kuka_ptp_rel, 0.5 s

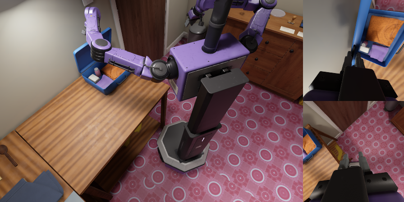R joints 120 54 79 125 -65 -91 96, 479 -138 399, 46 10 -89, 8 -99 -7, 31. L joints 122 58 54 70 -65 -83 -22, 635 517 362, 35 24 -91, -75 -50 -42, 14. Torso joints 839. Base. Camera -470 455 1085, 53 -16 -83, -34 -94 -3

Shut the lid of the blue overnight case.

L: PTP_REL {A1 5.70, A2 9.84, A3 -4.25, A4 19.99, A5 -15.50, A6 2.24, A7 12.40}
